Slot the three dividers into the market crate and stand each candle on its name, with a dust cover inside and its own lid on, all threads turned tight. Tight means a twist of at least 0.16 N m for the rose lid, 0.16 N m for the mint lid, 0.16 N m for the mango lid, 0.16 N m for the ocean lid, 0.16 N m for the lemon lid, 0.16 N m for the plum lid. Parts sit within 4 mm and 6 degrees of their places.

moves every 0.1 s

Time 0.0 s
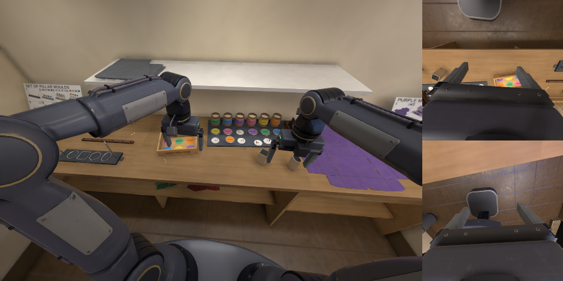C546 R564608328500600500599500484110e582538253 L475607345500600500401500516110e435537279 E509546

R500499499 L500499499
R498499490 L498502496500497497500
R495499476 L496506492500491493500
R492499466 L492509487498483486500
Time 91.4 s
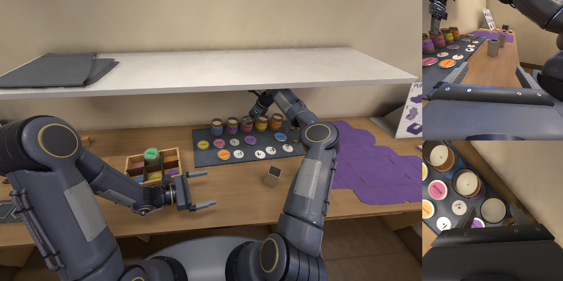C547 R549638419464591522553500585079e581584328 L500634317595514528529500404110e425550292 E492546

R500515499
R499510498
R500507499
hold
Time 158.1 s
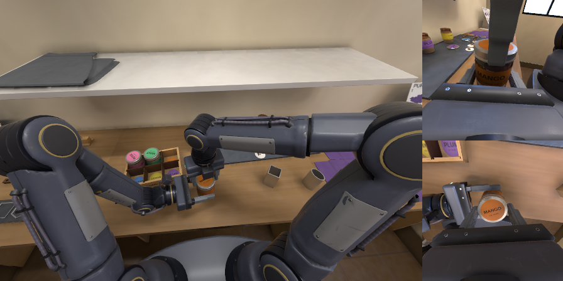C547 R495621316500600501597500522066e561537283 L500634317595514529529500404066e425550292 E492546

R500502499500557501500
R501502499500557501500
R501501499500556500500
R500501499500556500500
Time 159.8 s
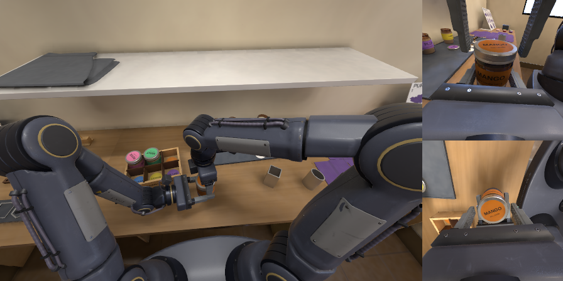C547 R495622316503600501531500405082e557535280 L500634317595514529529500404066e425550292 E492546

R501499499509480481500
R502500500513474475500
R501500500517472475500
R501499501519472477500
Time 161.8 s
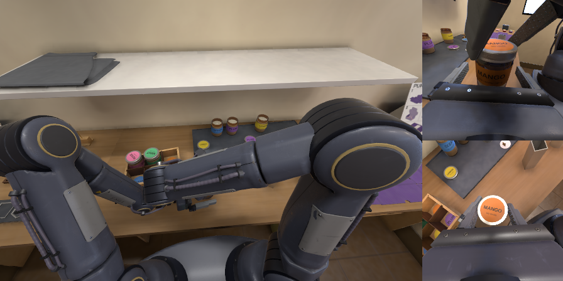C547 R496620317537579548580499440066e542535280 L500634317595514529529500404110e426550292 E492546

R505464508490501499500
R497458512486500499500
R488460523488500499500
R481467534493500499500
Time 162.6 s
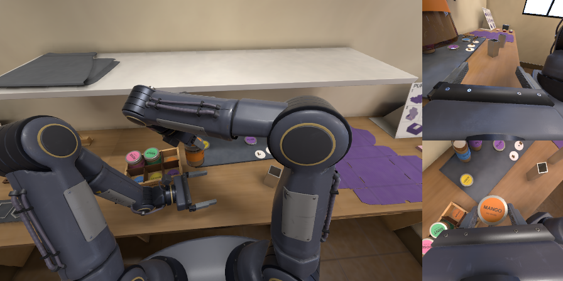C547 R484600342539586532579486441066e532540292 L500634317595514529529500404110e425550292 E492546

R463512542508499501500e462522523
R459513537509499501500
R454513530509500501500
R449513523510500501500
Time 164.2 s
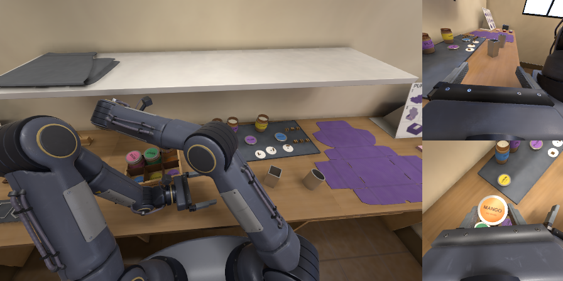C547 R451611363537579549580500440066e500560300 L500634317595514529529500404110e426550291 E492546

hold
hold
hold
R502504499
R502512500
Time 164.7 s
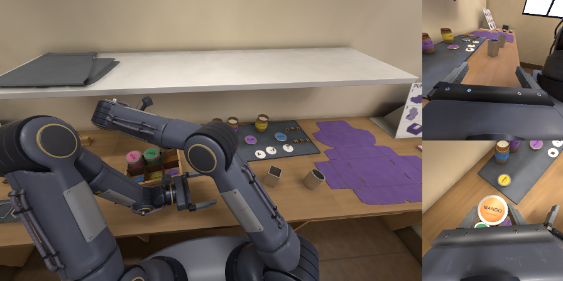C547 R451612363537579549580500440066e501560301 L500634317595514529529500404110e426550291 E492546

R502524500
R501534499
R501539499e497509509
R501537499e497510509
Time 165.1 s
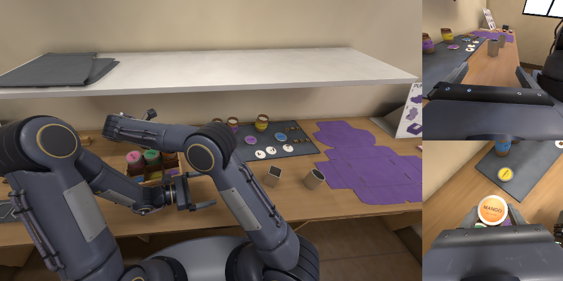C547 R452626363537579549580500440066e500563303 L500634317595514529529500404110e426550291 E492546

R501531499
R501523499
R501515499
R501507499
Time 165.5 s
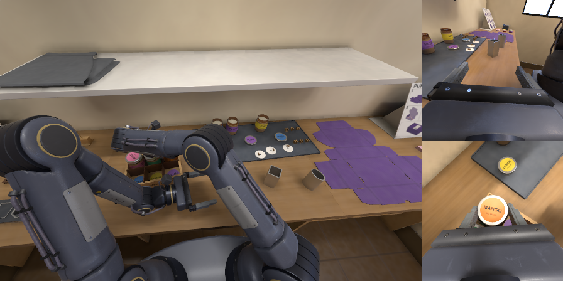C547 R452637363537579549580500440066e498566305 L500634317595514529529500404110e426550291 E492546

R501501499
hold
hold
R501500499500500500513
hold
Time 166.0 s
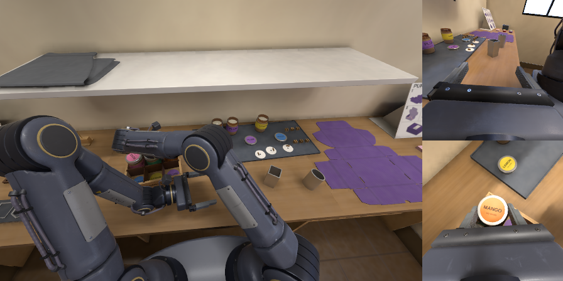C547 R452638363537579549580500440066e498566305 L500634317595514529529500404110e426550292 E492546

hold
hold
hold
hold
R501497499
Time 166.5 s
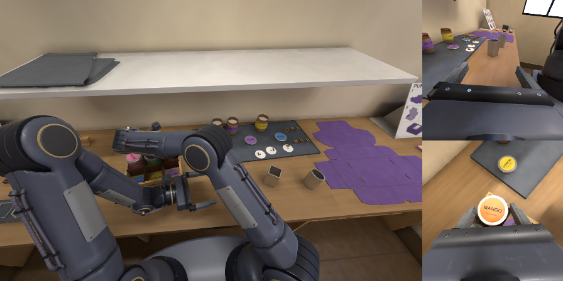C547 R452638363537579549580500440079e498566305 L500634317595514529529500404110e426550292 E492546

R501493499
R501488499
R501484499
R505483504
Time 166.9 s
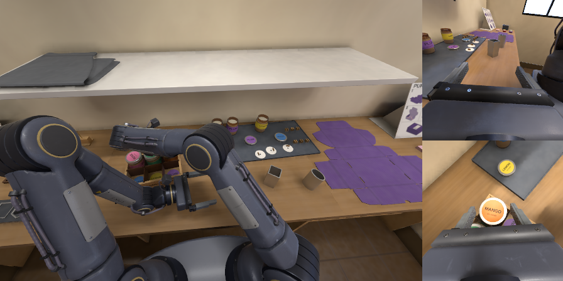C547 R452633363537579549580500440079e499564304 L500634317595514529529500404110e426550292 E492546

R513487512500502501500
R521491522499503502500
R527494528498504502500
R532497533498505502500
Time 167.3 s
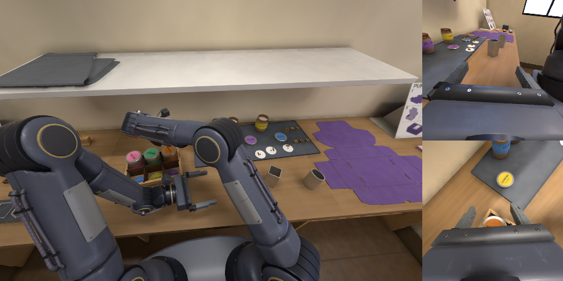C547 R461629373537581546577500436079e504563308 L500634317595514529529500404110e426550292 E492546

R534499536499505502500
R537499539499505502500
R538499540498505502500
R539500539498505502500e519512522
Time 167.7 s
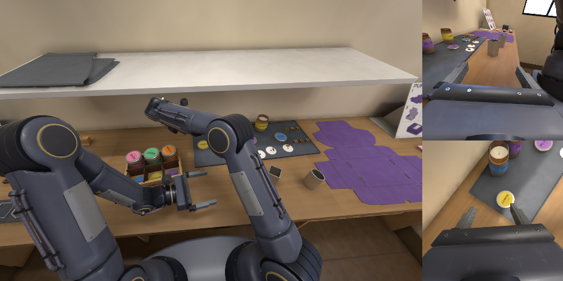C547 R476629390538583541572501431079e511565315 L500634317595514529529500404110e426550291 E492546

R540500539498505502500
R541499538498505502500
R541497535499505502500
R542497531499505502500
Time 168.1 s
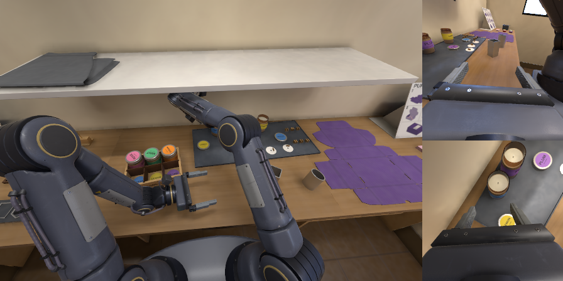C547 R493629406539585535566501425079e518571323 L500634317595514529529500404110e426550291 E492546

R540497525499505502500
R537498518499505501500
R532500511499504501500
R523503505
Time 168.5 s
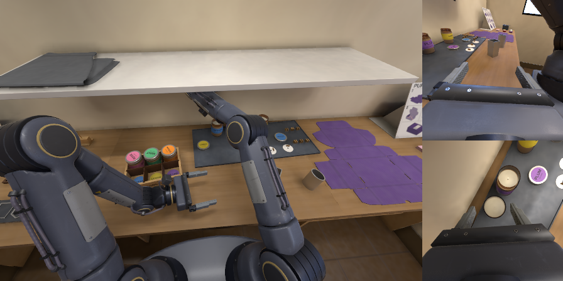C547 R507629413539587531562501421079e524574328 L500634317595514529529500404110e425550291 E492546

R511505501
R502504499
hold
hold
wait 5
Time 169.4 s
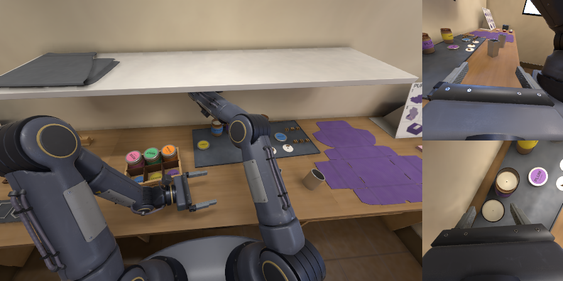C547 R508631413539587531562501421079e526574328 L500634317595514529529500404110e425550291 E492546

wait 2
R500504499
R499510499
R499518499
R500522499
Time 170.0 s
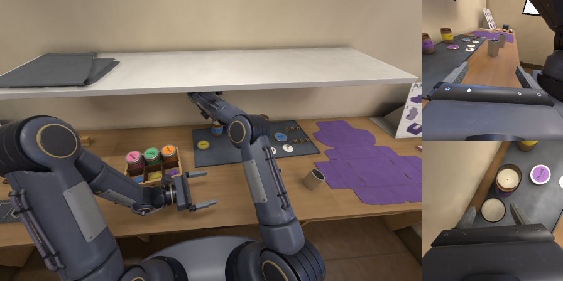C547 R508635413539587531562501421079e526575328 L500634317595514529529500404110e425550291 E492546

R501521499
R501517499
R500511499
R500507499
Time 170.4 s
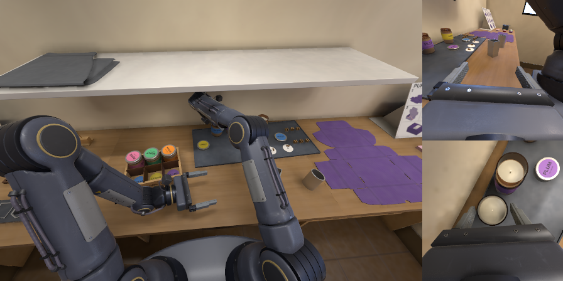C547 R508643413539587531562501421079e526577330 L500634317595514529529500404110e425550291 E492546

hold
hold
R500499498499500500460
R500499498499500500460
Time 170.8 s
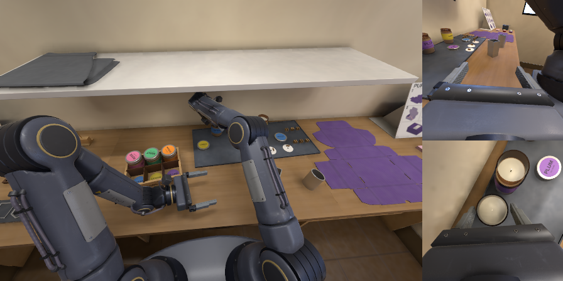C547 R508643413539587531562500421079e526577330 L500634317595514529529500404110e425550291 E492546

R500499499500500500460
R501499499501500500460
R501499499501500500490
R501499500500500500490
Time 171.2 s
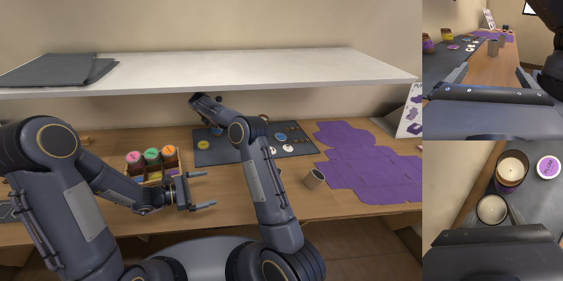C547 R508643413539587531562500421066e526577330 L500634317595514529529500404110e426550291 E492546

R501498500500500500490
R501493499
R500488497e504497499
R502486486500499500500
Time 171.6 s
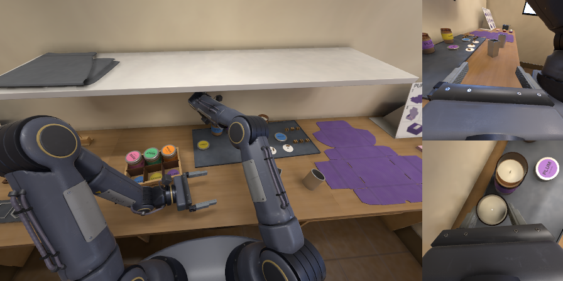C547 R508641413539587531562500421066e527576329 L500634317595514529529500404110e425550291 E492546

R504487472500498500500
R505488457500497500500
R504489447500496500500
R502488443499495500500
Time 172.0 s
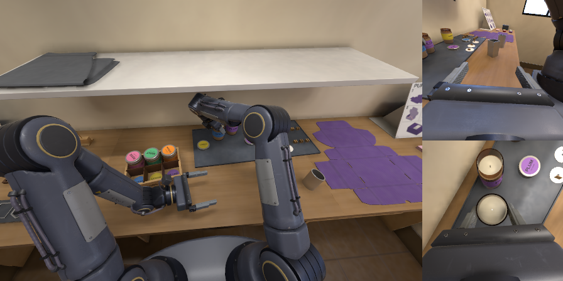C547 R510637397538587533565500424066e535560320 L500634317595514529529500404110e425550291 E492546

R499486445499495500500
R497486445499495500500
R497487446500495500500e518476471
R500488443500495500500
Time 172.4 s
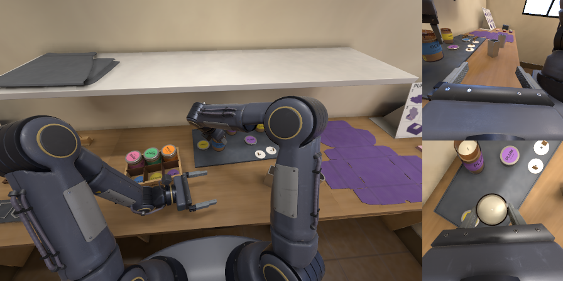C547 R509632374535587536571500430066e542547306 L500634317595514529529500404110e425550291 E492546

R504490444499495500500
R507491444499495500500
R511491444500495500500
R512490443500495500500
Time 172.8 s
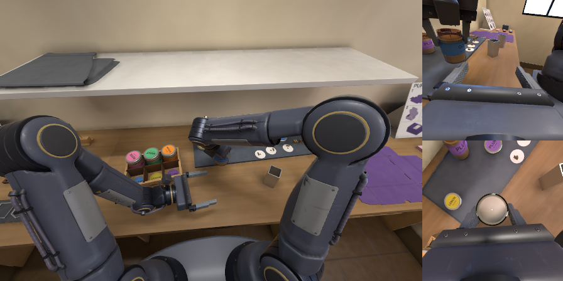C547 R512628351532587538576501435066e552539292 L500634317595514529529500404110e425550291 E492546

R509491444500495500500
R499492445499495499500
R487494447500494499500
R473496455500495499500
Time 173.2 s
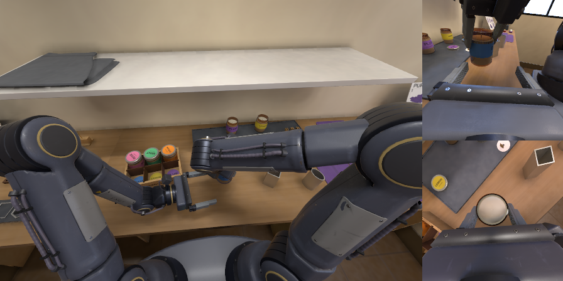C547 R512626328529587541581500442066e558535280 L500634317595514529529500404110e425550292 E492546

R464498465500495500500 L500500499500500500470
R461501476499496500500
R465503485500497500500 L500499499501500500460
R478505493 L500499499501500500460
